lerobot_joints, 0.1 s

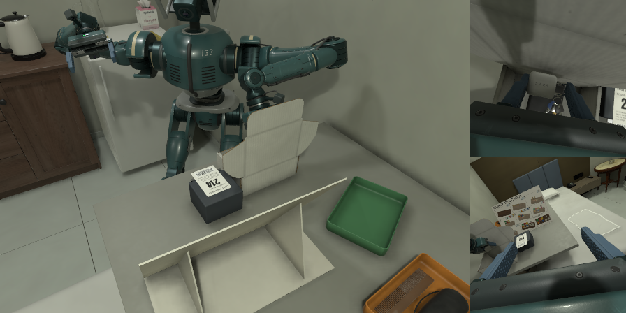R joints 72 97 -30 142 -86 47 40, 375 -232 335, 84 46 -29, 44 -89 -13, 110. L joints 126 61 -119 127 -109 88 101, 449 315 127, 45 35 -82, 62 -79 0, 61. Torso joints 246. Base. Camera 1211 296 681, -78 -9 -62, -12 99 0
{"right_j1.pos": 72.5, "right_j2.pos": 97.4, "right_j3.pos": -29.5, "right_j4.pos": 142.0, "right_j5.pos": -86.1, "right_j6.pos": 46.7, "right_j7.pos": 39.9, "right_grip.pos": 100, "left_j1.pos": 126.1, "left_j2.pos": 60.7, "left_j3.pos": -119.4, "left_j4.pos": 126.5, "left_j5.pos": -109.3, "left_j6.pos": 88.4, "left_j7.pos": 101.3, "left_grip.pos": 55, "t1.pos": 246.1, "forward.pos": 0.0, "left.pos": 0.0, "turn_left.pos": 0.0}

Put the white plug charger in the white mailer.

{"right_j1.pos": 72.5, "right_j2.pos": 97.3, "right_j3.pos": -29.5, "right_j4.pos": 142.0, "right_j5.pos": -86.2, "right_j6.pos": 46.8, "right_j7.pos": 39.9, "right_grip.pos": 100, "left_j1.pos": 124.9, "left_j2.pos": 61.0, "left_j3.pos": -120.3, "left_j4.pos": 127.0, "left_j5.pos": -111.0, "left_j6.pos": 87.2, "left_j7.pos": 101.7, "left_grip.pos": 46, "t1.pos": 245.9, "forward.pos": -0.2, "left.pos": -0.1, "turn_left.pos": 0.0}
